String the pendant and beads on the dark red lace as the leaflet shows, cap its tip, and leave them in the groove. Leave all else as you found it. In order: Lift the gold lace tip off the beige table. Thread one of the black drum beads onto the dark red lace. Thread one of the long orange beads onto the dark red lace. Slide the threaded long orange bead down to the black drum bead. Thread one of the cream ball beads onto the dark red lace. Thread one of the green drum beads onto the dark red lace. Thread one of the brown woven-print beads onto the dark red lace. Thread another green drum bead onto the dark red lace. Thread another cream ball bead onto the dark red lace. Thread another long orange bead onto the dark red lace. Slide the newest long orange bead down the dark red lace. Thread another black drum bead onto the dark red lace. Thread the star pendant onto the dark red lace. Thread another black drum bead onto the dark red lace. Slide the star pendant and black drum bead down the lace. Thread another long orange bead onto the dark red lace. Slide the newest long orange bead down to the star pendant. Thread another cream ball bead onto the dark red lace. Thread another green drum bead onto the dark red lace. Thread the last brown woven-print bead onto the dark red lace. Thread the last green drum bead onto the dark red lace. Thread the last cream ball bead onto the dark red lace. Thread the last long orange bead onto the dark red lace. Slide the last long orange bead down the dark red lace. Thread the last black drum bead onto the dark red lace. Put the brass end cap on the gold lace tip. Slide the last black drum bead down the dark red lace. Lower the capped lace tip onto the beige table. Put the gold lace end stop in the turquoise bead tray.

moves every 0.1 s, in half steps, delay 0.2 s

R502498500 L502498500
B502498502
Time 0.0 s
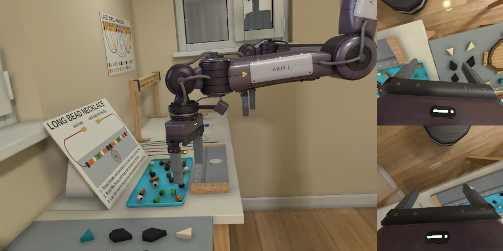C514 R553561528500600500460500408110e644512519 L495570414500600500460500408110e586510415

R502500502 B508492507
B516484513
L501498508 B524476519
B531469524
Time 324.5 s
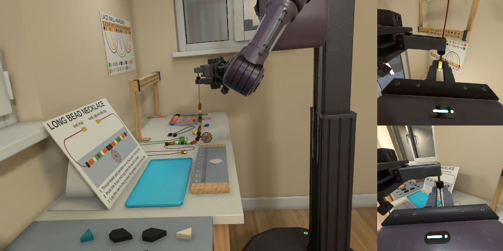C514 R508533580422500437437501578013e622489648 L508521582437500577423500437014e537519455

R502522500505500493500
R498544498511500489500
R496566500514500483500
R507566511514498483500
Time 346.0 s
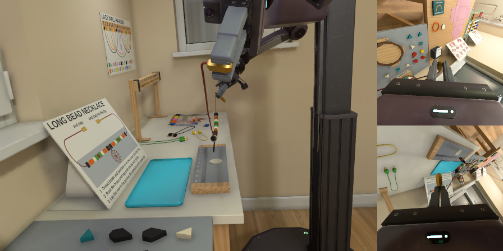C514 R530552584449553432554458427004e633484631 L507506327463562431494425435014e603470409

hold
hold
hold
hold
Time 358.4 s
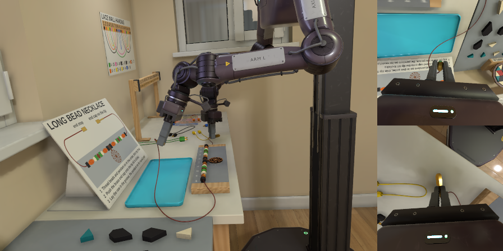C514 R520602584499600498548499412004e591508618 L473568466458590489488483402014e583508442

R502508502500500500500 L504556608516496478500
L509556598510496477500
L517556593504498478500
L521558588500500476500
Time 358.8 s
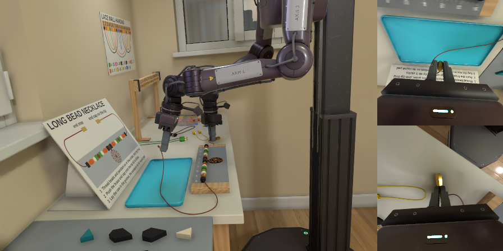C514 R520604585500600500548500412004e589509617 L473581491475597501489499401014e573514460

L522556582498500476500
R502500500 L521552576498500478500
L518546557498500484500
L512538537499500490500
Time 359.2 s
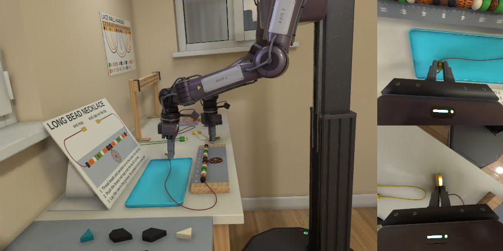C514 R520604585500600500548500412004e589509617 L477594511493600501490500401014e561513473

L508532517
L504524504
L502512498500500500500
R502498498500500500520 L502502498500500500511
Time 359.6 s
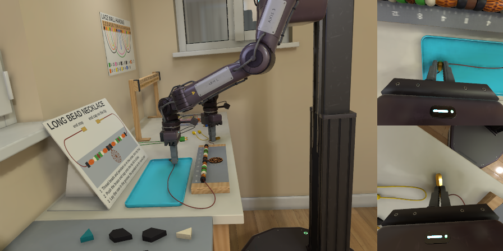C514 R520604585500600500548500412004e589509617 L479603518500600500490500401014e553510481

hold
hold
hold
hold
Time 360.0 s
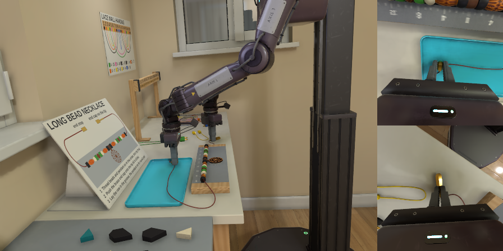C514 R521604585500600500548500412004e589509617 L479603518500600500490500401020e552510481

hold
hold
hold
hold
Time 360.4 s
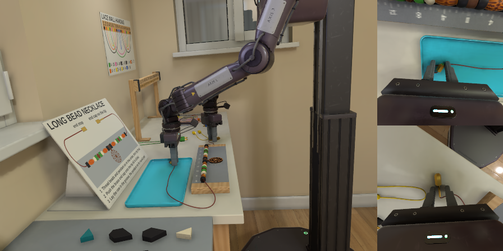C514 R520604585500600500548500412024e589509617 L479603518500600500490500400024e552510481

hold
R502498496
R501498494
hold
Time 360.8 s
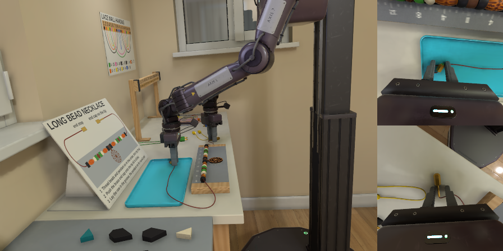C514 R520604585500600500548500412024e589509617 L479603518500600500490500400024e552510481

hold
hold
R500498500500504500500 L504490498
R500494500500508500500 L504478496500500500526
R502490498500516500500 L507456489
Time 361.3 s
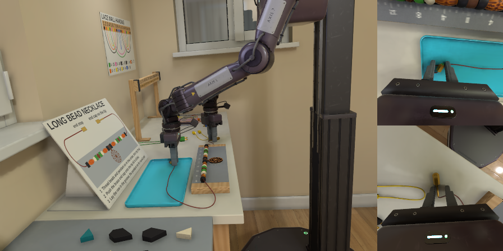C514 R520604584500600500548500412024e589509617 L479603518500600500490500400024e552510481

R504486498502524500500 L514440477502500498500
R504482498502530500500 L527442449
R502480498500534500500 L537448424
R502480498500536500500 L540450414
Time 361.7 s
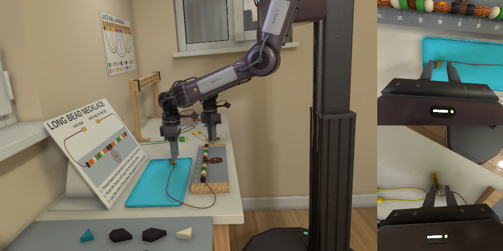C514 R520603584500600500537500407024e591509615 L480595516500600500490500401040e558512478

R502478498500536500526 L540452414
R500474496500536500500 L542452416
R499466490502534500500 L540452418
R499442474502524500500 L537458426
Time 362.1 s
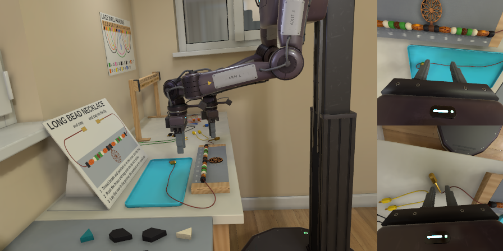C514 R520598584500600500510500401024e596511610 L488583499500600501490501401050e573515473

R498422460500514500500 L532466437
R498422458 L524476454
R496432462 L513486473
R497452474 L507492487
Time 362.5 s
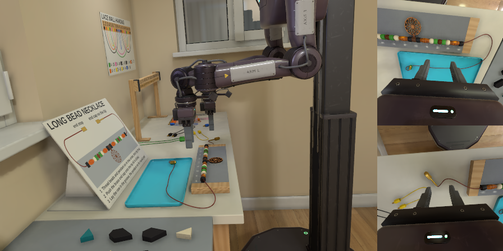C514 R520586579500600500491500400049e600514599 L496574483500600501490501401050e584515476

R499472486
R501486494
hold
hold
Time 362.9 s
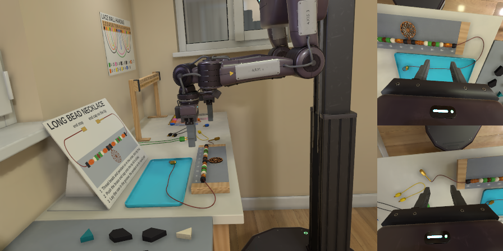C514 R519575573500600500490500400050e601515586 L498572479501600501490501400050e586515477

hold
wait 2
L500500500
R502500502
L500500500
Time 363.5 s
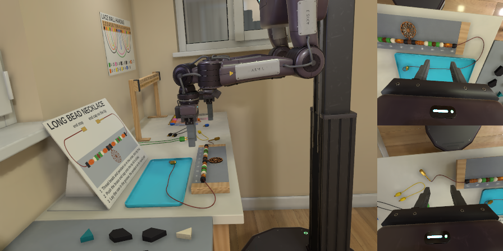C514 R519574572500600500491500400050e601515585 L498572479501600500490500401050e586515477

hold
hold
L502498500
hold
